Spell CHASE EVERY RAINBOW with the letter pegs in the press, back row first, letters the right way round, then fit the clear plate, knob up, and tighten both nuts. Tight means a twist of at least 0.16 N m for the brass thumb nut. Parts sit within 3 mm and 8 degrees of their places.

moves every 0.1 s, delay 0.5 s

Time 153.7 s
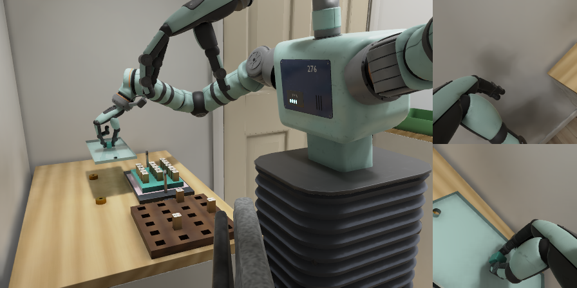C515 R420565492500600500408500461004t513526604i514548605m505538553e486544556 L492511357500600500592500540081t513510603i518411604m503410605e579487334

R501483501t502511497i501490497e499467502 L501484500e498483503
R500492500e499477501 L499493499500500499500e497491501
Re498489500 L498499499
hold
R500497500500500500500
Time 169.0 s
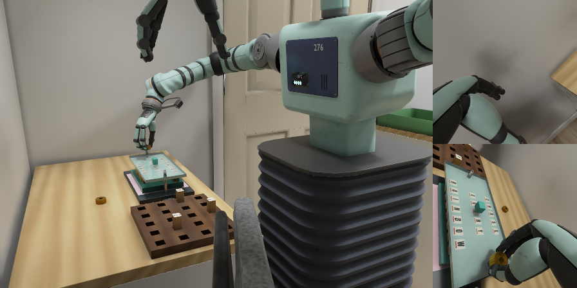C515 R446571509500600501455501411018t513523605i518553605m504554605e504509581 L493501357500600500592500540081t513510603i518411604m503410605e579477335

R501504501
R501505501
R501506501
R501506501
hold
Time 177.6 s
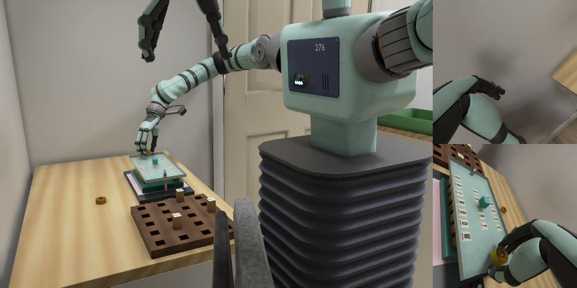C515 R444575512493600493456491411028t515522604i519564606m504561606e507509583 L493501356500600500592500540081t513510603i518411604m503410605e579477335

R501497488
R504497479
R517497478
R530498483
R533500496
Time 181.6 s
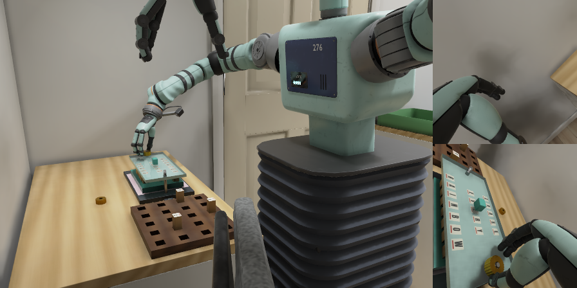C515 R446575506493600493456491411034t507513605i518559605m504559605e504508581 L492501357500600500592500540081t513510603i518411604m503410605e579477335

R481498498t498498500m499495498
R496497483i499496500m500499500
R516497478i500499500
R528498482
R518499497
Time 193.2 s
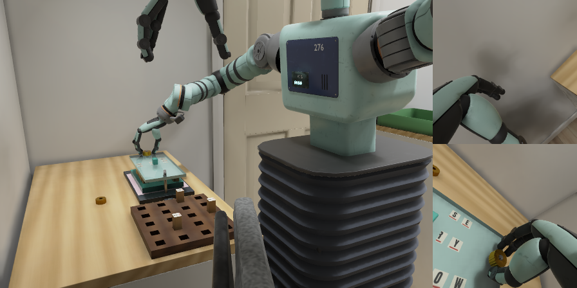C515 R446575509490600503401491492029t513519604i519560606m503560605e506526577 L493501357500600500592500540081t513510603i518411604m503410605e579477335

R501499501500457499500
R501498501499456500500
R501498501499461500500
R499497502499466500500
R498498501499472500500e495500497
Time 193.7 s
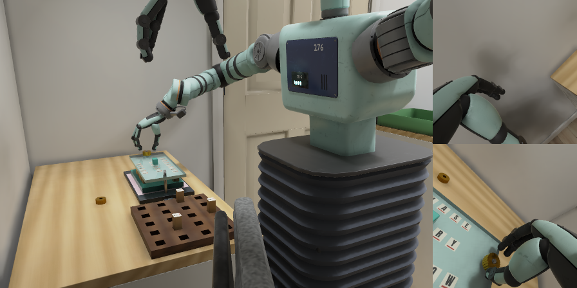C515 R446572509491600501405491472029t514518605i518560606m504560605e506520580 L493501357500600500592500540081t513510603i518411604m503410605e579477335

R499503500499485501500
R502507500
R502507500
R501505500
hold
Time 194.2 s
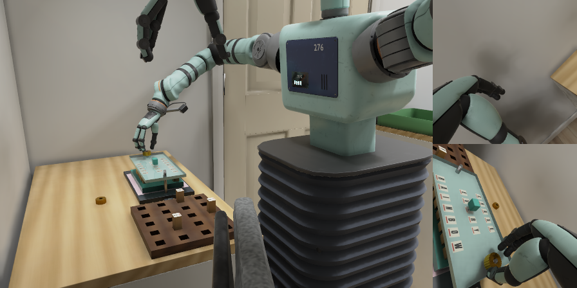C515 R445572509493600495448492415028t513519605i518560606m504560605e504499582 L492501357500600500592500540081t513510603i518411604m503410605e579477335

hold
Rt500500499
hold
Rt500505500i500495500m500496500
R502501501t500511500i500490500m500491500
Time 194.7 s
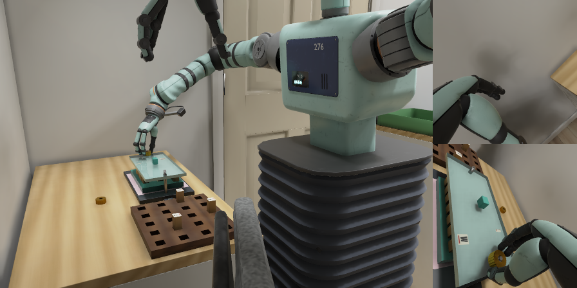C515 R445575509493600494456491411028t513519605i518560606m504560605e504504581 L493501357500600500592500540081t513510603i518411604m503410605e580476335

R503501502i500489500m500489500
Rt501501500i499498499m500501500
Rt502509496i499491496m500498497
Rt503522491i499484493m500494496
R502500501500503500500t504530486i499478491m501489495
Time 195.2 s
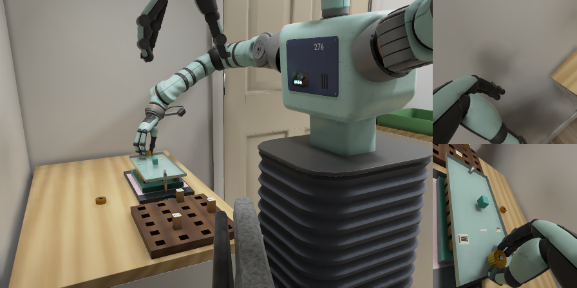C515 R445575509493600494456491411026t512520604i518558606m504558605e504504581 L493501357500600500592500540081t513510603i518411604m503410605e579476335

R502500501500513500500t503528488e501497501
R503500500500521500500t504528488i498476491m501488496
R503500499500523500500i498476490
R501500500499520500500i497477491m500487495
R501499502499511501500
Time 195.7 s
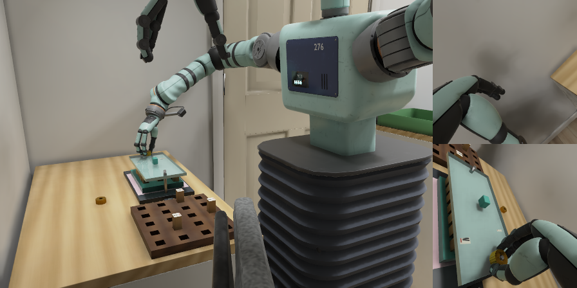C515 R446576510493600494455491411018t513525604i519556605m503556605e504504582 L493501357500600500592500540081t513510603i518411604m503410605e580476335

R500499504500504501500t513529487i502478491
R499500504
hold
Ri492484492m500486494
Rt512527487i491487494
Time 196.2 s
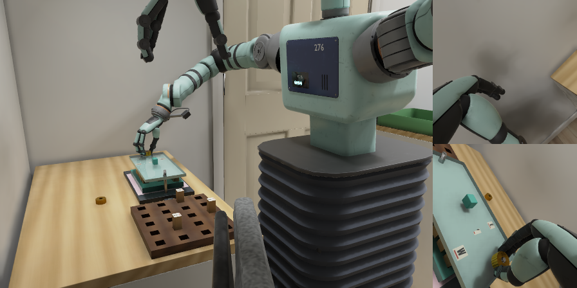C515 R446576508492600496428491431017t505526603i515555605m503557605e506506583 L493501356500600500592500540081t513510603i518411604m503410605e579477335

R500499501500503500500
R498500503500511500500t514527487i496483492m502484493
R497500503500516500500
R497500504500512500500t516528487m502483493
Rt510526487
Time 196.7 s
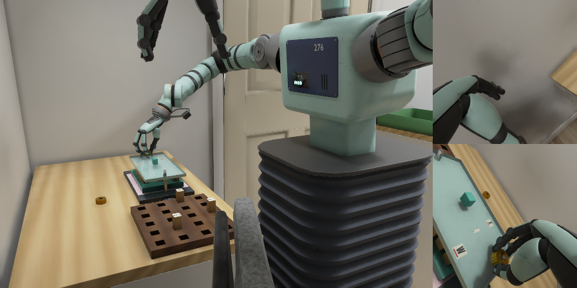C515 R446576509491600496427491432014t507527603i523550604m503558605e507507583 L493501357500600500592500540081t513510603i518411604m503410605e579477335

R497500505501502501500t503524489i495484493m501479492
Rt494514493m502485495
hold
Rt495511494
Rt495502499i499492496m501493497
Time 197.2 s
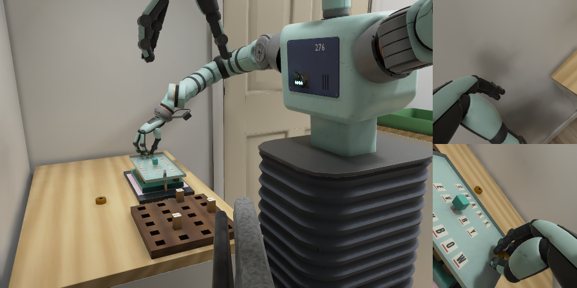C515 R447576508491600497417491444004t521535601i521546603m502558605e508512583 L493501356500600500592500540081t513510603i518411604m503410605e579477335

Rt492486504i500505500m500501499
Rt491477506i500512502m500506500
Rt490473507i499513502m500506500
Rt488468507i499512501m500505500
R501501507t484465506i499505500m500502500
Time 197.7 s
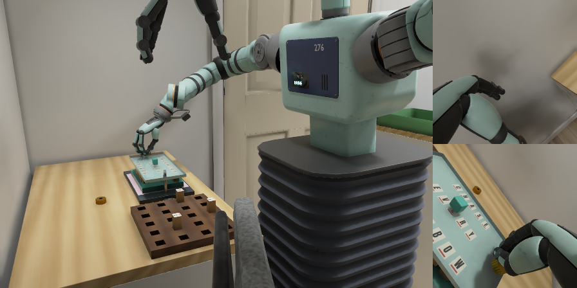C515 R446576507490600497417491445000t522543598i518546604m504554605e508513583 L493501356500600500592500540081t513510603i518411604m503410605e580477335

Rt481463505i500501500
R500500503t489483500m500499500
R500497501t494492500i500498500
R501493500t498499500
R501490500t500503500
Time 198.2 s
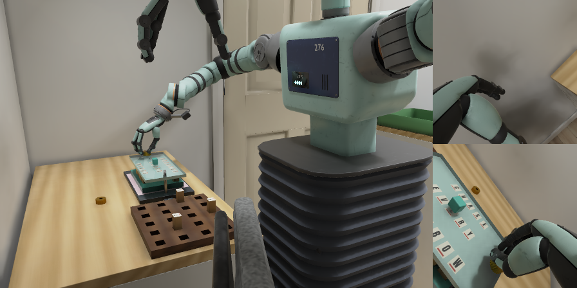C515 R446575508490600498417491445015t523533601i518561605m504560605e508513583 L493501356500600500592500540081t513510603i518411604m503410605e580476335

R501490500t504510500i500498500
R501493500t506511500i500499500
hold
R501498500t503505500
Ri500501500
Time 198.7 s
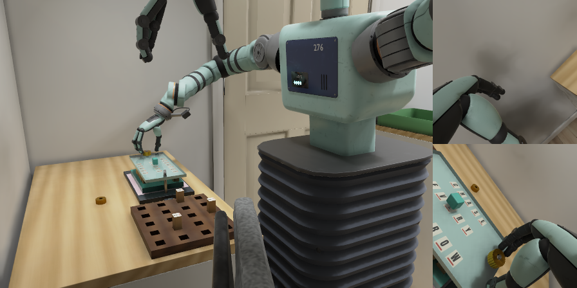C515 R446574510491600498417491446040t507507604i518560605m504560605e508511583 L492501357500600500592500540081t513510603i518411604m503410605e579477335

hold
R500498500
R500498500500496500500
R501499499500483500500
R502499500500472499500
R501498501500469499500
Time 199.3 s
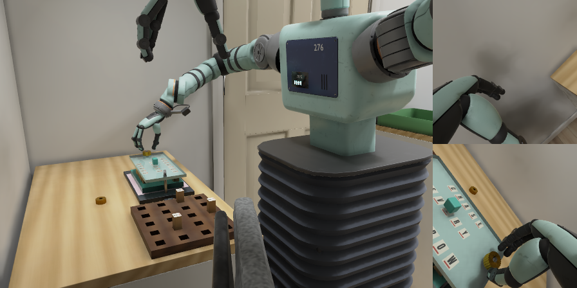C515 R446572510491600498417491446028t512518604i518559605m504559605e508509583 L493501357500600500592500540081t513510603i518411604m503410605e579477335

R499498502500470500500
R499501501499481501500
R501506499
R501508500
R501506500500499500500
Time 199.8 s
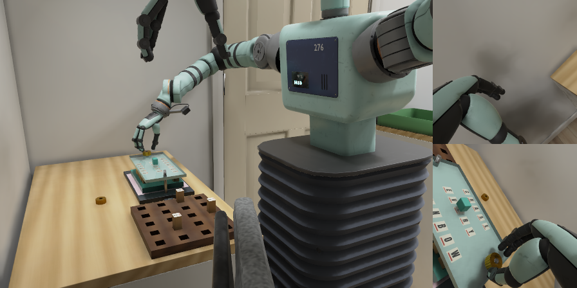C515 R446572509492600496432492427028t512519604i518560605m504559605e505502583 L493501357500600500592500540081t513510603i518411604m503410605e579477335

hold
hold
R501500500
hold
hold
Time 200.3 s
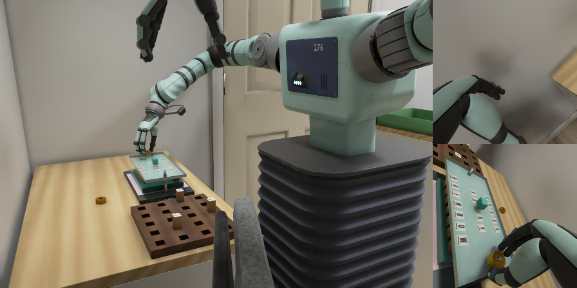C515 R445575509493600493455491411028t512519604i518560605m504559605e503502581 L493501357500600500592500540081t513510603i518411604m503410605e579477335

R501500500t501501500i500498500m500498500
R501501500t500507500i500492500m500493500
Rt500511500i500488500m500489500
R501500500t500507500i500493500m500495500
R501500501t501506498i500495498m500500499
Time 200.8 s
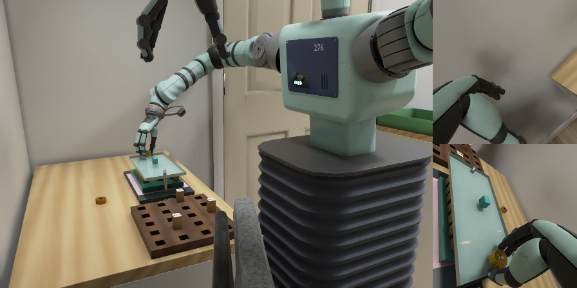C515 R445576509493600494456491411028t512519604i518560605m504559605e503503581 L493501357500600500592500540081t513510603i518411604m503410605e579477335

R501501501500502500500t503519493i499488495m500496497
R501501501500511500500t504530486i499481491m500492495
R502500501500520500500t504528487
R502500500500523500500t504529487i499477491m501488496
R501499499499522501500t506528488i498477491
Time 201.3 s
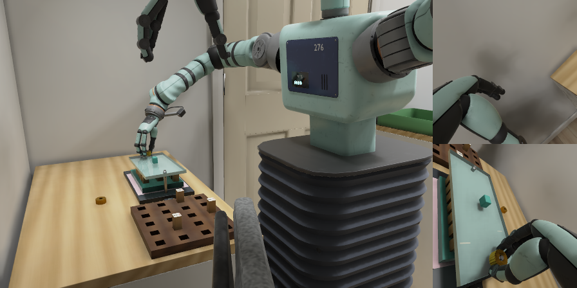C515 R445576509493600494456491411020t512523605i518556607m503554606e503503581 L493501357500600500592500540081t513510603i518411604m503410605e579477335

R500499500499514501500m501487495
Rt510529487i492483492m500486494
hold
hold
R499499502500509500500t514530487i499480492
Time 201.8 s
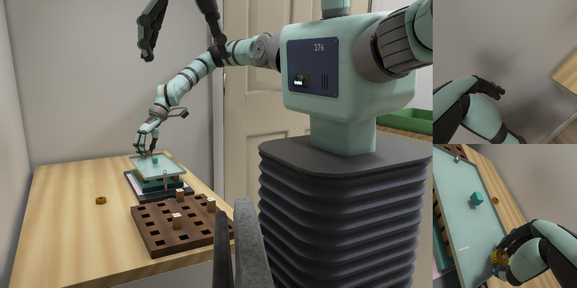C515 R446576509492600496435492424016t509526603i521555605m503556605e504502582 L493501357500600500592500540081t513510603i518411604m503410605e579477335

R499498503500517500500
R499498503500513501500t516530486m501487494
hold
hold
Rt516529486i494480491m500487494
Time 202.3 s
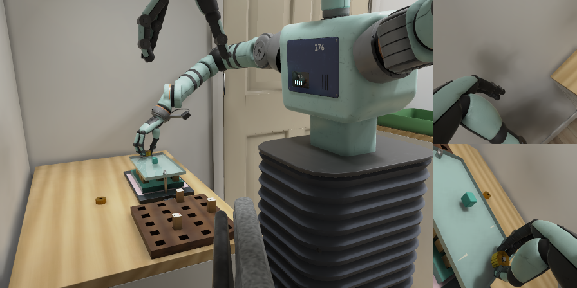C515 R446576509491600496427491432017t505525603i517554605m503555605e505505582 L493501356500600500592500540081t513510603i518411604m503410605e579477335

R500498501500503500500
R500498500500510500500t517529485
R500498500500516501500t517530485i494479490
R500498500500512501500
R500498501t519530485
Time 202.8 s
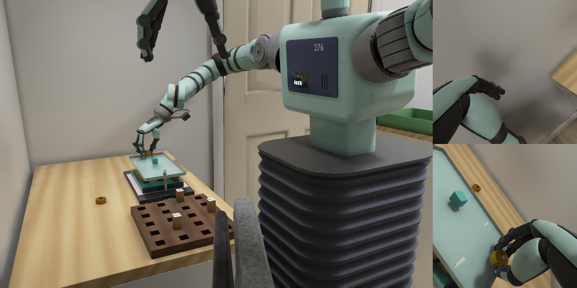C515 R446576509491600498417491445015t506527603i523552605m504555605e506510583 L493501357500600500592500540081t513510603i518411604m503410605e579477335

R501498501499502500500i500478491m501490496
R503498498499501500500i503479492m501493498
Ri502478491m501498500
Rt511530485i496474488m500502501
hold
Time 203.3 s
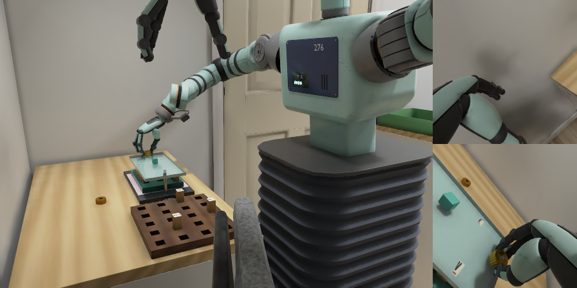C515 R445576509490599499409491459016t507526603i517555605m503553604e507515582 L493501357500600500592500540081t513510603i518411604m503410605e579477335

Rt508522491i495477491m500501500
Rt504508498i499493498m500499500
Rt501500500i503501500
Rt502499500m500500499
Rt503499500i503502500m500501500
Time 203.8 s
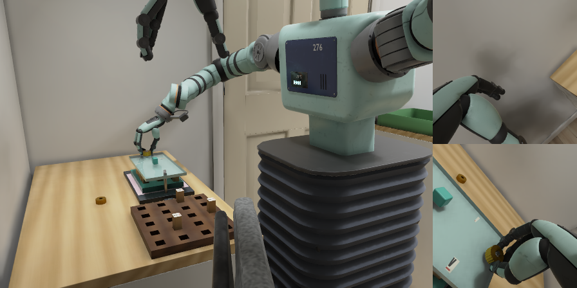C515 R445576511490599500409490460012t514527604i521556606m504546602e507515582 L492501358500600500592500540081t513510603i518411604m503410605e579477335

R503499496t503498500i502502500m500502500
Rt504494500i501505500m500507501
Rt504494501i499504500m500511502
Rt504493501i497501500m501512502
Ri497498500m501509502
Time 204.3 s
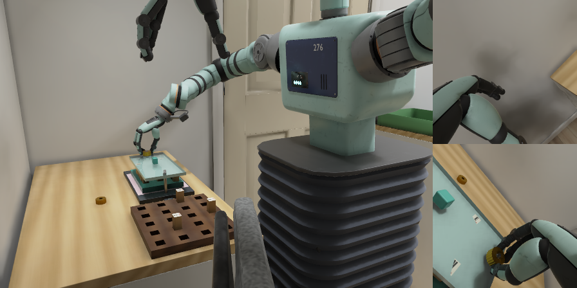C515 R445576510490599500409490460016t511525604i520558606m503547603e507515582 L492501357500600500592500540081t513510603i518411604m503410605e580477335

Rm501503501
R502497500m500499500
R502493500t501496501
R501491500t500499501
R500490500500496500500t498502500
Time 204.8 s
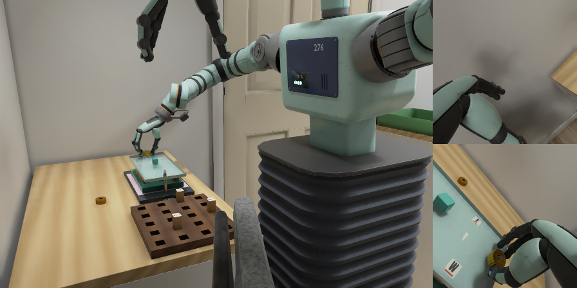C515 R445575509490599499409490460027t513520604i520562606m503558604e507515582 L493501357500600500592500540081t513510603i518411604m503410605e579477335

R500494500500480499500
R502498499500464499500
R501498501500463500500
R499497502500468500500
R499498502499473500500
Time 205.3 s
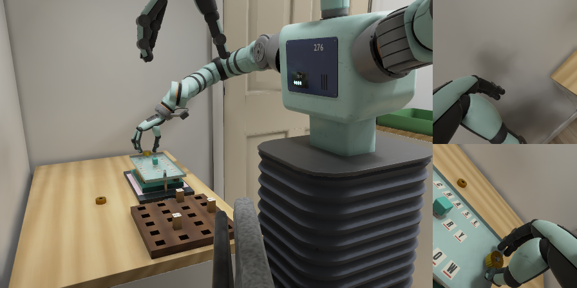C515 R445573509490599499409490460031t514516605i518560606m504560605e507513582 L493501357500600500592500540081t513510603i518411604m503410605e579477335

R499501500498483501500
R501506499
R502507500500499500500
R501506500
hold
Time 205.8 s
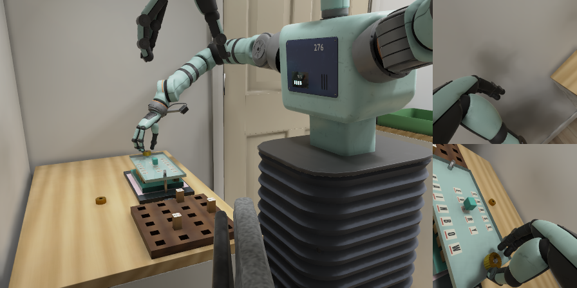C515 R445572509493600496443492418029t513518605i518560606m503560605e503498581 L493501357500600500592500540081t513510603i518411604m503410605e579477335

hold
R501500500t501501500
hold
hold
R503499502t501503500i499496499m500498500
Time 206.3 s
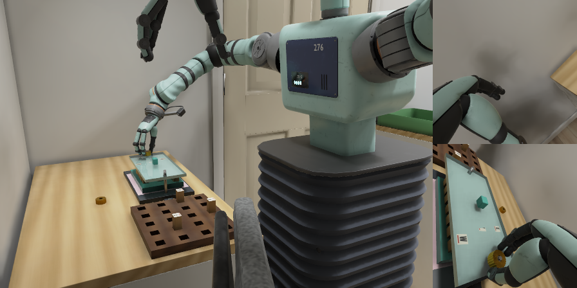C515 R445575509493600493455491411029t512518605i518560606m503560605e502501581 L493501357500600500592500540081t513510603i518411604m503410605e579477335

R504499503t501508500i499493499m500493500
Rt500511500m500489500
Rt501503499i500496499m500500499
R502499501t501511496i500490497m500498498
R502499501500501500500t503523490i499482494m501494496
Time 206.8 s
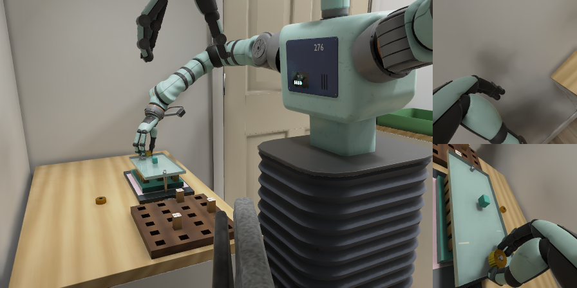C515 R445576509493600493455491411029t512519605i518560606m503560605e502501581 L493501357500600500592500540081t513510603i518411604m503410605e579477335

R502499501500510500500t503528487i499478492m501490496
R502499501500520500500
R502498500500523500500t503527488i499476491m500488496
R502498500500522500500
R500498501500514501500t507526488
